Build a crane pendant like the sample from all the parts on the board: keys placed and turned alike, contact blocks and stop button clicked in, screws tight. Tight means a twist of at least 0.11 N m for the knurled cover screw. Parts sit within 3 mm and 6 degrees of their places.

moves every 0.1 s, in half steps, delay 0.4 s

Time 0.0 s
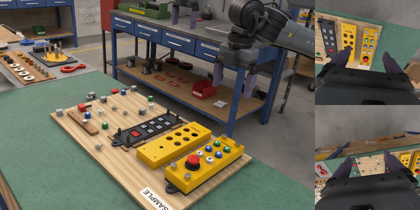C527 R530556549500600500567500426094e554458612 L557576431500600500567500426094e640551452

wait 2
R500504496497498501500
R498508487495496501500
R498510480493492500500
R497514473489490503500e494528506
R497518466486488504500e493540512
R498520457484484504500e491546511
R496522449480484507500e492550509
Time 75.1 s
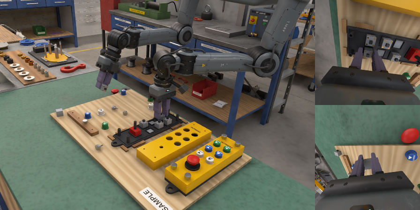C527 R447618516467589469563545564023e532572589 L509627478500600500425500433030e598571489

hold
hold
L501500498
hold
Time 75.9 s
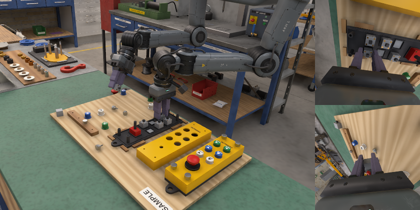C527 R460613505472579446556559558023e548573584 L509627477500600500425500433030e598571489

R591464433457476491500e506502522 L492462493491516550500
R589466432456478492500e511500513 L494458490489522566500
R581472434457480493500 L495448488492526569500
R549486445473488495500e502500497 L494438490500530570500e601498490
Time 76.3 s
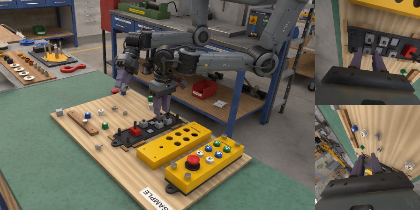C527 R473607494482566428552569550023e553573582 L508620477492600498424493436044e601572491

R514504460e484502504 L494432494509534568500e576494510
R499508478 L499428497511536567500e560492505
L502428497511536564500e550490486
R502502501500500500500 L493450500507526551500e523494485
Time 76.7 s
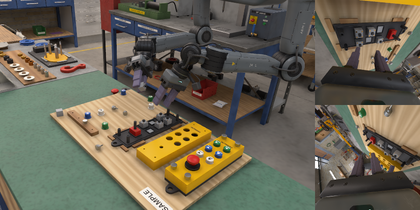C527 R488602481495545411550578537023e555573583 L507611475450587497426456449044e620573487

L472478504504516533500e494500494
L459502511503508518500
R497500501 L462512510
L478512506
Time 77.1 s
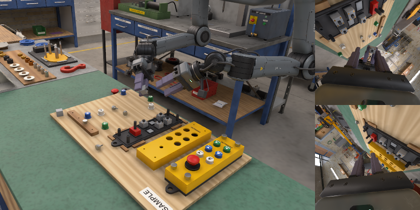C527 R489603477496544410550579536023e553573583 L507596474418554520443427463044e634572486

hold
hold
hold
hold
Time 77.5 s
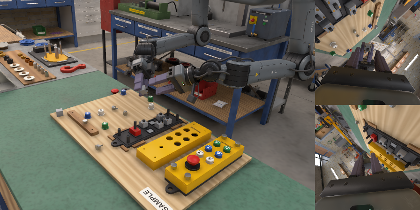C527 R489603477496544410550579536023e553573583 L499596476413543525450421464044e630572486

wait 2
L485506503
L471514506499498502500
L470514508
L477510507499500502460
L486506504500500500460
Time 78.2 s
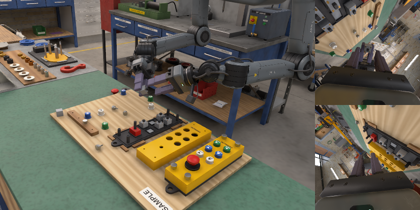C527 R489603477496544410550579536023e553573583 L499597476413544525450421464044e630572486

L497502501500500500460
hold
hold
L500500500500500500472
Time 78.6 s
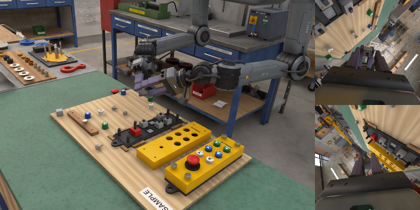C527 R489603477496544410550579536023e553573583 L493599478413543524451421464044e624573487

hold
hold
R500500500500500500515
hold
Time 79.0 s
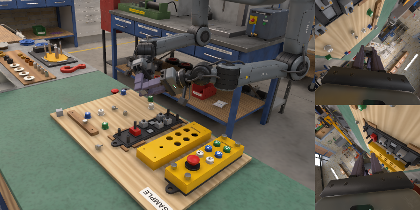C527 R489603477496544410550579536023e553573583 L493599478413542524451420464023e625573487

hold
hold
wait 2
R500498504 L503500499
R501488526 L515494495
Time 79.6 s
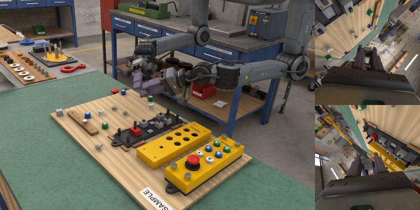C527 R489603477496544410550579536038e553573583 L493599478413542524451420464023e625573487

R499480553503500502500 L527490490500498496500
R483490576522508513500 L520508482493490477500
R463502590541516524500e526500546 L506526471485480459500
R451506594549520531500e529498545 L498534464481472449500
R449506595552522533500 L500536461478468447500
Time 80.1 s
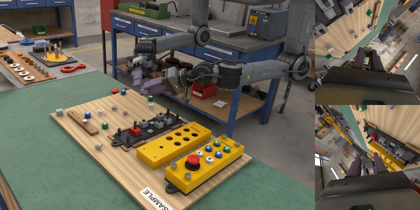C527 R488601481496544410550579536038e553573585 L495599477413543524451421464023e626573487

R449506602552522531500 L503536460477466445500
R448504608550520525500 L505538456478464443500
R450504608544514517500e451488583 L508538456490466443500
R454504601534510506500e477492540 L508538458509468442500
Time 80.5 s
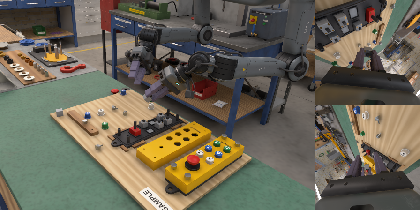C527 R480601501475566429540574554038e558573595 L497604470428569504434434462023e623573486

R466504582524508498500e496498507 L508538470526472444500
R476502556517504499500e501502494 L507536476534476446500
R485500529e501502494 L504536486527484462500
R494502510503502499500e498500499 L502536497512492484500
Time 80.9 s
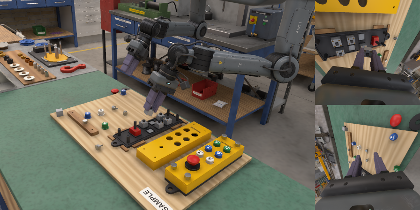C527 R469602525457580459537557573038e553571613 L498613460466592482423462449023e610571476

Re497498501 L503530502
R502502501 L502516501500500500500
hold
hold
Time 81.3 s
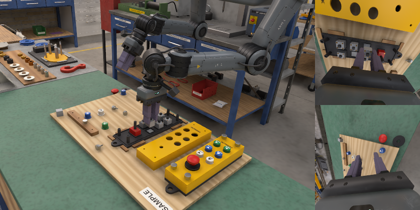C527 R465602535456584469540549577038e554571613 L499621456500600500425499434023e587567483

hold
hold
hold
hold
